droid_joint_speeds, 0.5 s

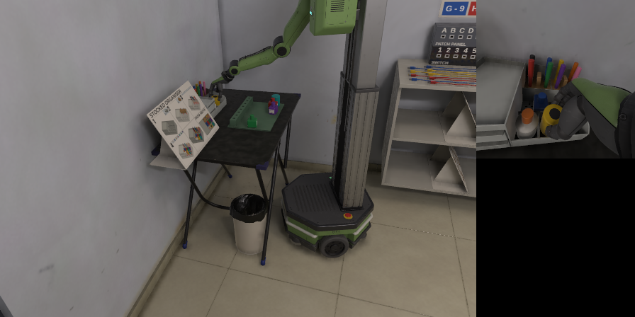R joints 24 16 47 -33 51, 610 -343 779, 23 22 -95, 69 -72 0, 40, tips 14 18 124, 24 73 125, 6 74 125, -10 43 56. Torso joints 818. Base. Camera 497 1716 1628, 0 -85 -53, -100 4 -6

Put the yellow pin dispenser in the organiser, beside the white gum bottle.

[0.07, -0.02, -0.22, 0.16, -0.04, 0.74, 0.000, 0.000, 0.000, 0.000, 0.000, 0.000, 0.000, 0.000, 0.000, 0.000, 0.000, 0.000, 0.000, 0.000, 0.000, 0.000]
